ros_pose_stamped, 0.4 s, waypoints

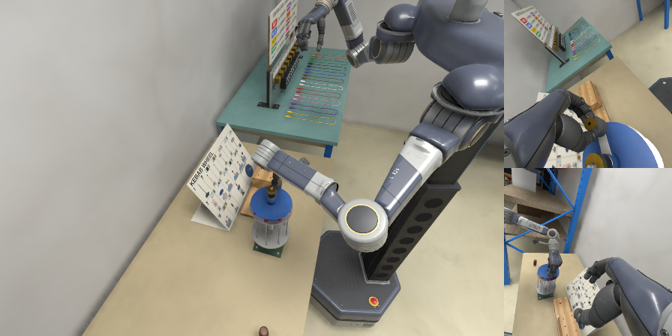R 331 -291 1371, 0 42 -91, 79 55 26, 56, tips 15 11 124, 24 82 125, 7 82 126, -10 40 66, -21 39 60. L 451 64 1054, 0 1 -100, 16 99 1, 16, tips 16 -32 124, 23 -64 125, 5 -62 125, -10 -42 56, -22 -42 51. Base. Camera 474 711 1753, 7 -71 -71, -100 -6 -4
right_pose: {position: {x: 0.3314, y: -0.2913, z: 1.3714}, orientation: {x: -0.433, y: -0.876, z: -0.193, w: 0.092}}
right_gripper: {position: 0.0559}
right_thumb: {thumb_x: 0.0148, thumb_y: 0.0113, thumb_z: 0.1244}
right_index: {index_x: 0.0240, index_y: 0.0820, index_z: 0.1252}
right_middle: {middle_x: 0.0067, middle_y: 0.0825, middle_z: 0.1256}
right_ring: {ring_x: -0.0099, ring_y: 0.0401, ring_z: 0.0664}
right_little: {little_x: -0.0210, little_y: 0.0387, little_z: 0.0597}
left_pose: {position: {x: 0.4509, y: 0.0643, z: 1.0542}, orientation: {x: -0.078, y: -0.997, z: -0.005, w: 0.001}}
left_gripper: {position: 0.0160}
left_thumb: {thumb_x: 0.0162, thumb_y: -0.0319, thumb_z: 0.1237}
left_index: {index_x: 0.0233, index_y: -0.0636, index_z: 0.1250}
left_middle: {middle_x: 0.0055, middle_y: -0.0623, middle_z: 0.1253}
left_ring: {ring_x: -0.0100, ring_y: -0.0417, ring_z: 0.0562}
left_little: {little_x: -0.0218, little_y: -0.0418, little_z: 0.0511}
base: {forward: 0.0000, left: 0.0000, turn_left: 0.000}

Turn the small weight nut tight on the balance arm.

right_pose: {position: {x: 0.3320, y: -0.2922, z: 1.3711}, orientation: {x: -0.433, y: -0.876, z: -0.192, w: 0.093}}
right_thumb: {thumb_x: 0.0147, thumb_y: 0.0114, thumb_z: 0.1244}
right_index: {index_x: 0.0239, index_y: 0.0821, index_z: 0.1252}
right_ring: {ring_x: -0.0100, ring_y: 0.0403, ring_z: 0.0655}
right_little: {little_x: -0.0207, little_y: 0.0386, little_z: 0.0597}
left_pose: {position: {x: 0.4502, y: 0.0626, z: 1.0537}, orientation: {x: -0.507, y: -0.862, z: -0.002, w: 0.003}}
left_gripper: {position: 0.0016}
left_thumb: {thumb_x: 0.0157, thumb_y: -0.0528, thumb_z: 0.1157}
left_index: {index_x: 0.0220, index_y: -0.0520, index_z: 0.1210}
left_middle: {middle_x: 0.0054, middle_y: -0.0506, middle_z: 0.1203}
left_ring: {ring_x: -0.0105, ring_y: -0.0427, ring_z: 0.0557}
left_little: {little_x: -0.0213, little_y: -0.0412, little_z: 0.0511}
base: {forward: 0.0003, left: -0.0001, turn_left: 0.000}
